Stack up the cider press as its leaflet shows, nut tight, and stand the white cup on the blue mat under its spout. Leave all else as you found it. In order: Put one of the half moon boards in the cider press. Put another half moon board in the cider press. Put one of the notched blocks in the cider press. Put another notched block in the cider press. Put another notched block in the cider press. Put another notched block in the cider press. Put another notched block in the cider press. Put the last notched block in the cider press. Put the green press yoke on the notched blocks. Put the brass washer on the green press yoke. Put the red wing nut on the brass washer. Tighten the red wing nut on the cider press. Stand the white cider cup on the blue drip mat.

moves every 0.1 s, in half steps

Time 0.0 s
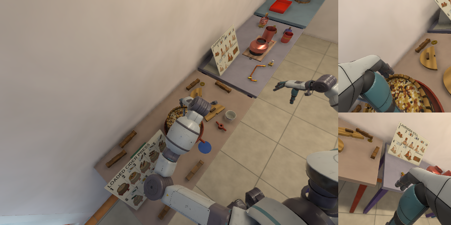C558 R696742428500600500453500588119t521486652i530630654m506630655e774701313 L518718384500600501547501412119t522514652i530370654m506370654e473712271

hold
R500494500 L500494500e506504502
R500482500e493506499 L500482500e516510505
R499466502e490504500 L500466500e524504509
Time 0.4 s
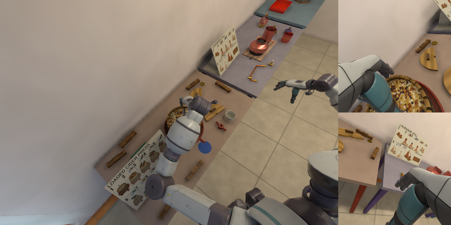C558 R696739428500600500453500588119t521486652i530630654m506630655e774702313 L518715384500600501547501412119t522514652i530370654m506370654e475713272

R499454502502500501500e490492500 L502452501502500501500e527494511
R500442500e492480501 L500440500e527484514
R500444500e493476502 L500444500e524478511
R500452500e493472502 L500454500e519474505
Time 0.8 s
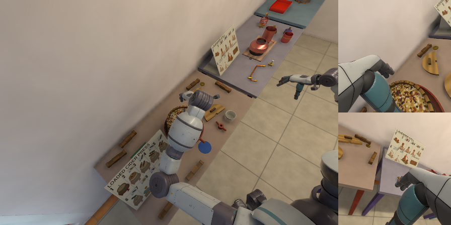C558 R696728429500600501453499588119t521486652i530630654m506630655e772699314 L518703384500600502547502412119t522514652i530370654m506370654e480710274

R500460500500500500500e496470499 L500458500e517472501
R500460500e496468499 L500458500e516470500
R500458500e497468500 L500458500e518470499
R500456500e494468501 L500458500e520470501
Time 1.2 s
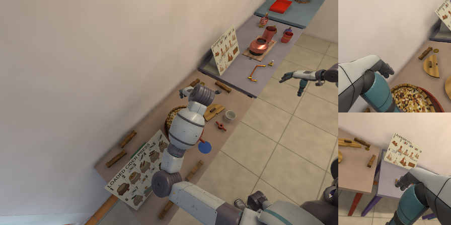C558 R695719429500600501453499588119t521486652i530630654m506630655e771692314 L518694384500600502547502412119t522514652i530370654m506370654e484704275

R502458501e496468499 L500460500e521470499
R500462500e496468499 L501464498e524474496
R500472500e494470498 L501472498e526478493
R501488498498500499500e494478495 L500490500498500499500e529490490
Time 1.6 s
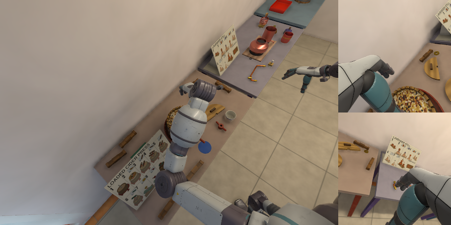C558 R696712429500600501453499588119t521486652i530630654m506630655e770685314 L518687384500600502547502412119t522514652i530370654m506370654e489698274

R502504497e495494496 L500508500e523506493
Le513510500
hold
R499492502
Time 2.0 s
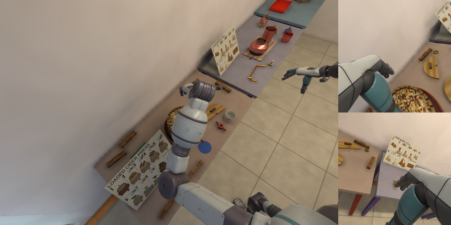C558 R696713428500600500453500588119t521486652i530630654m506630655e769685313 L518688384500600501547501412119t522514652i530370654m506370654e492699273

hold
B501501501
B508506507
B518514516
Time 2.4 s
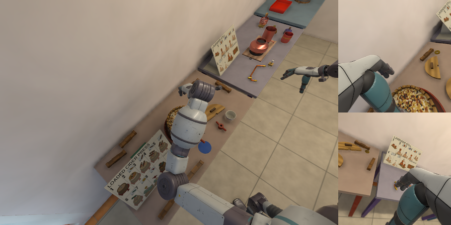C558 R692712430500600500452500588119t521486652i530630654m506630655e767685315 L515687383500600501548501412119t522514652i530370654m506370654e490699272

B528522525
B535528531
B540532536
B542534538
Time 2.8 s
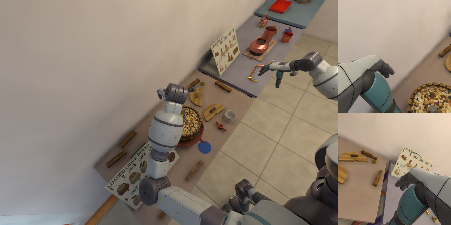C558 R653712443500600500444500583119t521486652i530630654m506630655e743685333 L482688379500600501556501417119t522514652i530370654m506370654e471699267

B540533537
B536530533
B530524527
B522517519
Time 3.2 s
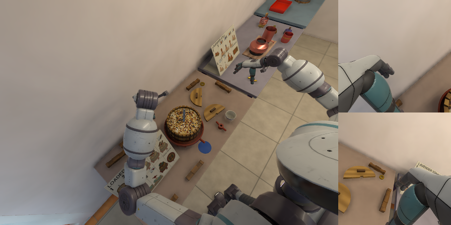C558 R616712451501600500436501577119t521486652i530630654m506630655e714684351 L450689372501600501564500423119t522514652i530370654m506370654e449699258

B511509510
hold
hold
L508494499
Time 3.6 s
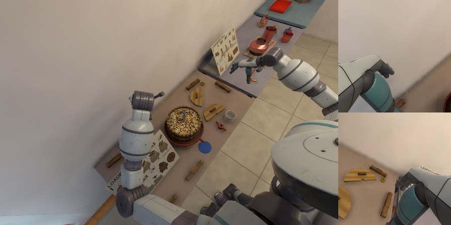C558 R613712451500600500436500576119t521486652i530630654m506630655e708684354 L449687370500600501564501423119t522514652i530370654m506370654e446699257

hold
hold
hold
hold
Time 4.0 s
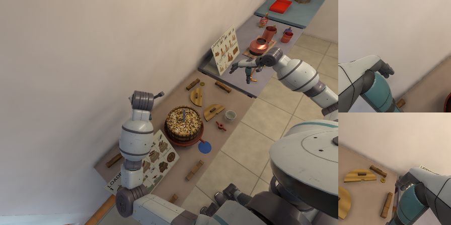C558 R612712451500600500435500576119t521486652i530630654m506630655e708685354 L448688371500600501564501424119t522514652i530370654m506370654e446699257

hold
hold
hold
R483510502500506500500t500502501i500498501m500498500
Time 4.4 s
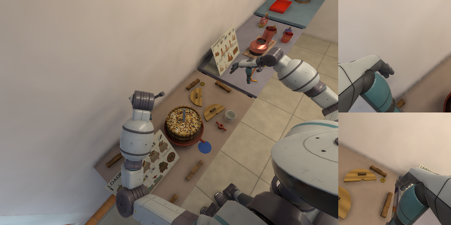C558 R612712451500600500436500577119t521486652i530630654m506630655e708685354 L448688371500600501564501424119t522514652i530370654m506370654e446699257

R465522503501514498500t500505501i500495501m500494500
R445532505501522498500t500508501i500492501m500491500
R433540508502526497500t500510501i500491500m500490500
R425546507502530497500t500510500i500490500m500490500e461496546
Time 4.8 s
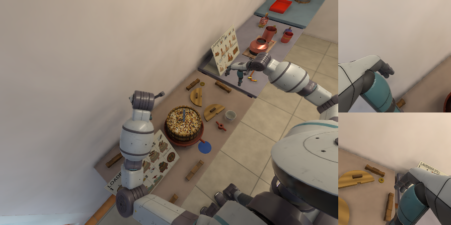C558 R603718452502600501447501585106t522495653i530620655m506621654e704684360 L448688371500600501564501424119t522514652i530370654m506370654e446699257

R424548506501530498500t500511500i500490500m500489500
R421548506501532498500t500511500i500490500m500489500
R415554507502534497500t500511500i500490500m500489500
R411556509502534497500i500496500m500498500
